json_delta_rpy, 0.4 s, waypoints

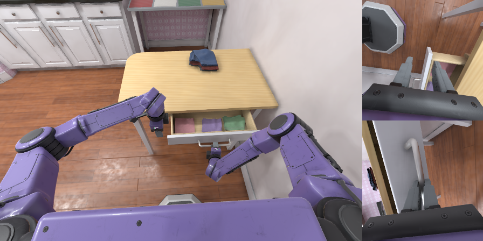R 438 -219 722, 80 -25 -55, -57 -1 -82, 12. L 448 76 919, 1 1 -100, 100 -1 1, 43. Base. Head -3 58. Camera 116 -4 1523, 53 -3 -85, -5 -100 0

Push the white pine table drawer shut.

{"right": {"position": {"x": 128.6, "y": -0.7, "z": 1.7}, "rotation": {"roll": 0.5, "pitch": -0.9, "yaw": -0.5}, "grip": 0.00}, "left": {"position": {"x": 1.7, "y": 0.1, "z": -1.0}, "rotation": {"roll": 0.0, "pitch": 0.2, "yaw": 0.0}}, "base": {"forward": 0.1, "left": 0.0, "turn_left": 0.0}}
